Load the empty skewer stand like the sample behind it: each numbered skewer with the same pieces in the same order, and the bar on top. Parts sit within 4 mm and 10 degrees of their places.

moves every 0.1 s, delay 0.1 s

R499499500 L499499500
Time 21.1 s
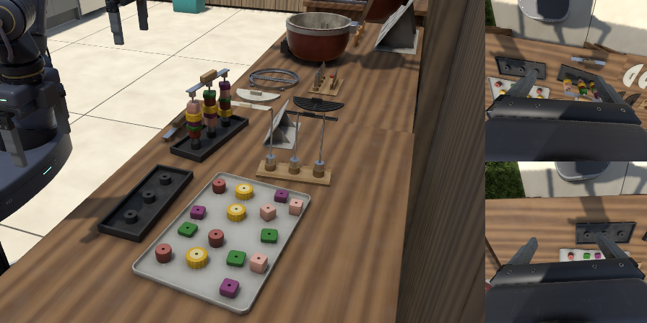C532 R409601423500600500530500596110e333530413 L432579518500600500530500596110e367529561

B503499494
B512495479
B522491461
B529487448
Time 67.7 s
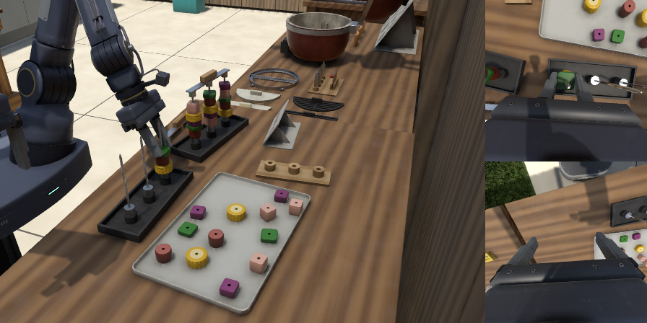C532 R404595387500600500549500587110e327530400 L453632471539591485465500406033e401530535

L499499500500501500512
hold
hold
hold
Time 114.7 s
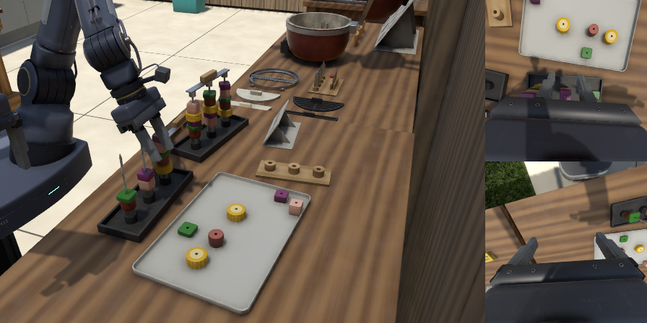C532 R404595387500600500549500587110e327530400 L456621451539591485464500407041e408531524

L558522485
L557527486
L554531487
L543532490
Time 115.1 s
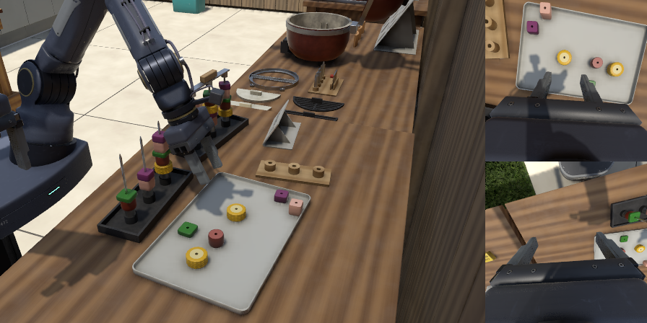C532 R404595387500600500549500587110e327530400 L485631443538591485464500407054e424540513

L526529494
L512520497
L503509499
hold
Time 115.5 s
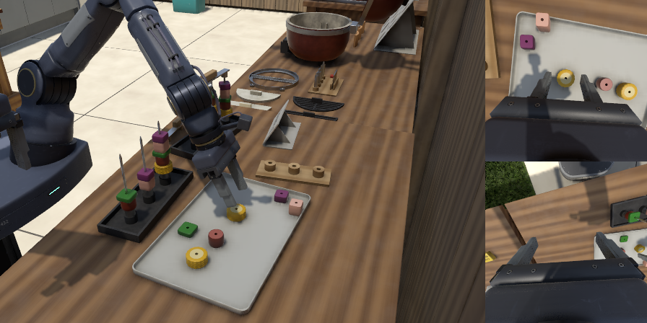C532 R404595387500600500549500587110e327530400 L495642440539591485464500407054e433550506

hold
hold
L499513500
L500525500
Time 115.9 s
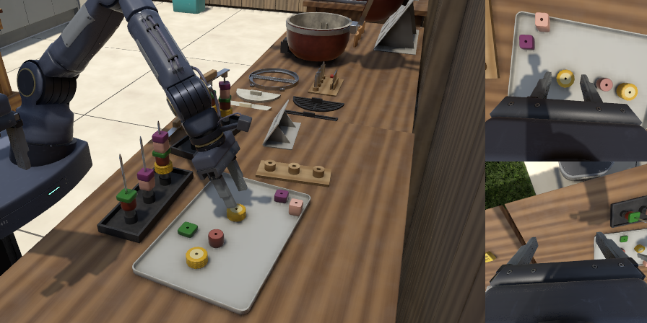C532 R404595387500600500549500587110e327530400 L495642440539591485464500407054e433550505

L499526500
L499517501500499500482
L499508501
L499503500
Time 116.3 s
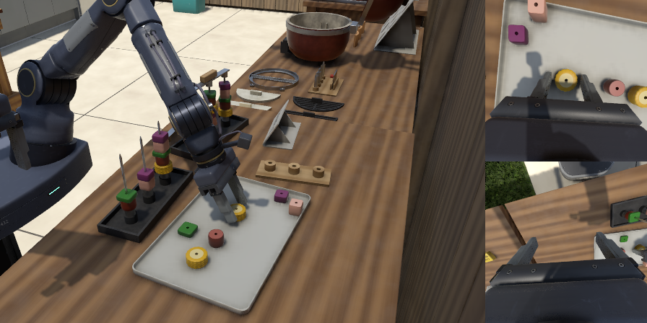C532 R404596387500600500549500587110e327530400 L495652440539591485464500407054e436553502

hold
hold
hold
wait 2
L496486501
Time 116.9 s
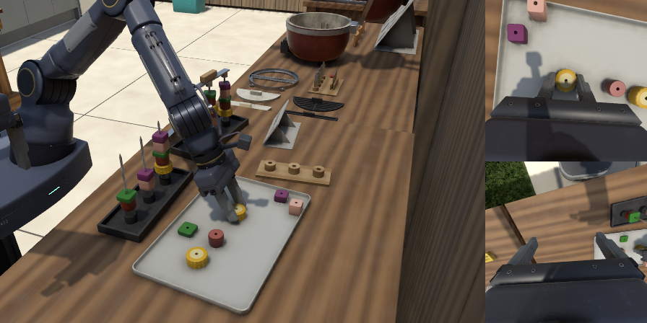C532 R404595387500600500549500587110e327530400 L495652440539591485465500406039e436553502

L490470503
L477456506
L466453510
L459453511
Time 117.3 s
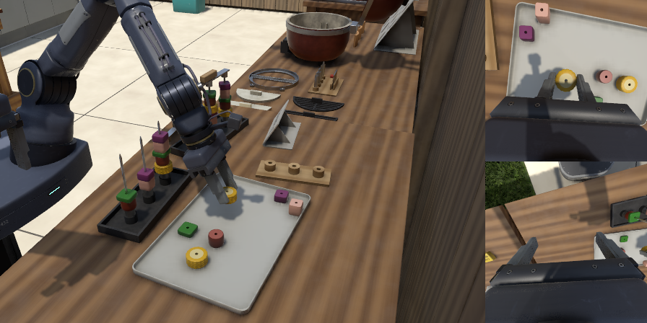C532 R404595387500600500549500587110e327530400 L489639442539591485465500406039e431547506

L455455512500500500500
L452457513
L452459513
L452460513
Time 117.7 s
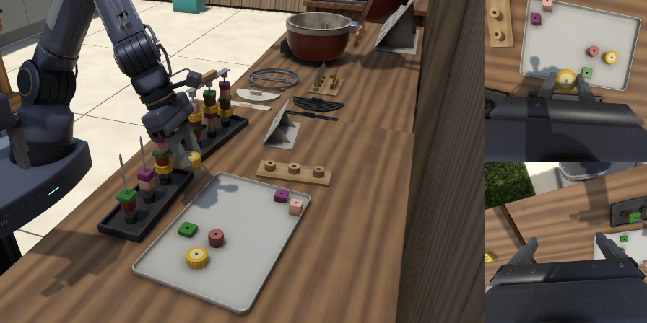C532 R404595387500600500549500587110e327530400 L469620447540591485464500407039e416535518

L452463513
L455471512
L461481510
L476497506
